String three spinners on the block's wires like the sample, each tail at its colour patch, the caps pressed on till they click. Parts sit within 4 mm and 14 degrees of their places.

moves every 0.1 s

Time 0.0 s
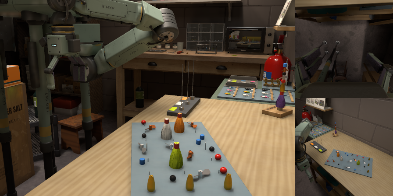C514 R440546462500600500460500408120e514503510

hold
R500497500
R500491500e500491500
R500484500e500483500
R500483500e500481500
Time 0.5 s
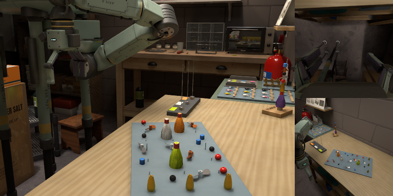C514 R440541462500600500460500408120e514500510

R500488500e500487500
hold
hold
hold
hold
hold
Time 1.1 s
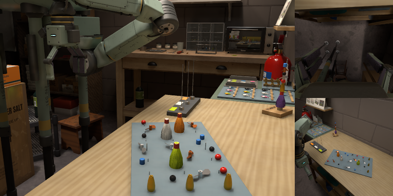C514 R440539462500600500460500408120e514497510

B500498501
B500494504
B499489507
B499484510
B499479513
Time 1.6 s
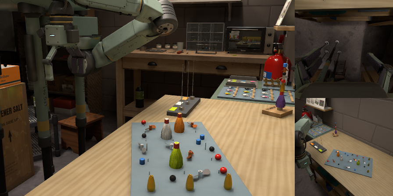C514 R440539459500600500462500407120e513496509

B499475516
B498471518
B498467520
B498463523
B498460525
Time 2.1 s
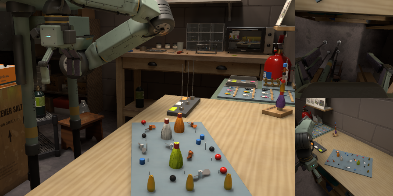C514 R440539449500600500468500405120e510497504

B498458526
B498456527
B498455528
B498455529
B498455528
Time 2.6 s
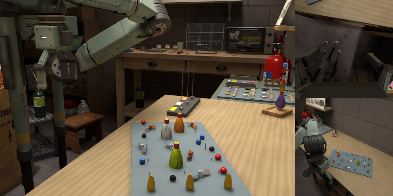C514 R442539433500600500479500402120e506497495

B498455528
B498456527
B498458526
B498461525
B498464523
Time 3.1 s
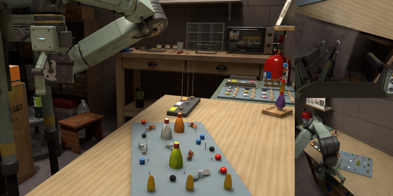C514 R445539418500600500488500401120e502497487

B498467521
B499469519
B499473517
B499478514
B499484510
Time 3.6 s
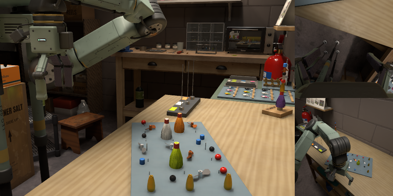C514 R448539410500600500494500400120e501497481

B499488507
B499493504
hold
hold
hold
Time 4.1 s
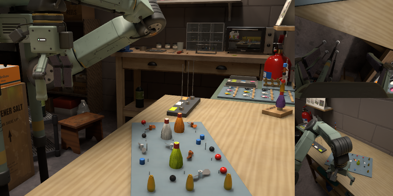C514 R448539408500600500495500400120e500496479

hold
R509497498500500500460
R521493495500500500460
R537494491500500500460
R548497488500500500460
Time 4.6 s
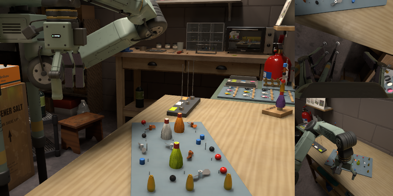C514 R456537406500600500495500400107e501498481

R555500488500500500460
R556502487500500500460
R558504487500499499460
R558506487500499499460
R559508486500500499460
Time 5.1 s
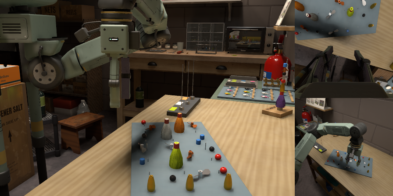C514 R488539399499600500496500400057e505506483

R557510486500500499460
R555513487e502506494
R553517487e499498496
R547520489e499498496
R535522491
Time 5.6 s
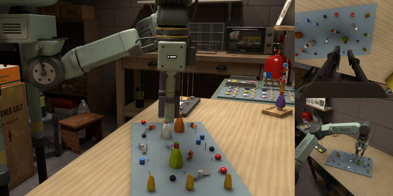C514 R514547393499600501496501400022e506508480

R522521495
R510517497499500499500
R502508499
R500503499
hold
R500501500
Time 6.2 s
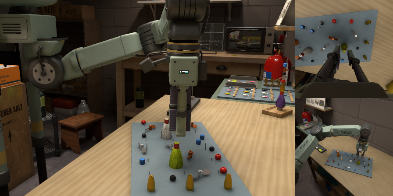C514 R518553392500600500496500400022e507512479

hold
R500500500
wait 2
R500505500
R499511499
R499515499
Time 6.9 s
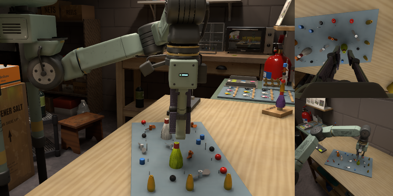C514 R518555392500600500496500400022e507513479

R500514500
R500511501
R500508500500500500479
hold
R500502500
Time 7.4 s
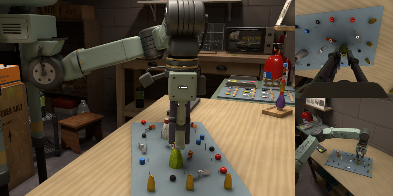C514 R518560392500600500495500400014e508515480

hold
hold
R500491501
R500481503
R501468511
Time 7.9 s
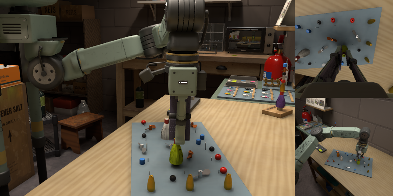C514 R518556392500600500495500400011e507513480

R503462522
R504460532
R504464540
R505469545
R506472548
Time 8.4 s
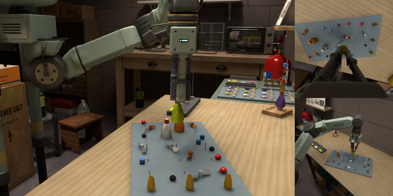C514 R520538409500600499495499400011e504506493

R506475550
R505477552
R505480551e483489540
R506482551e478484540
R506483553e478489539
